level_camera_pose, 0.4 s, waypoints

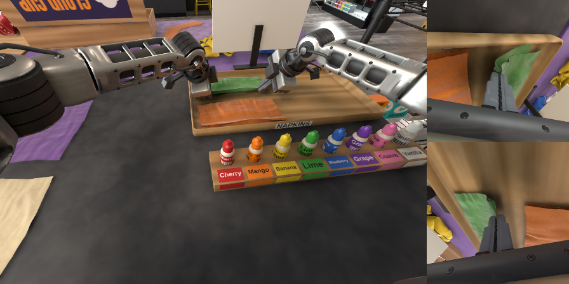R 165 332 547, -33 81 49, 11 55 -83, 2. L -18 330 522, 18 81 56, -11 -55 83, 2. Base. Head -8 48. Camera 366, 0 74 67, 100 0 0
R541583387467581549511555417002 L496582381518581556489445583002 B500500500 E500500

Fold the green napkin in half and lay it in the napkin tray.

R541583386467581548511554417022 L496583380518581556489445583022 E499499
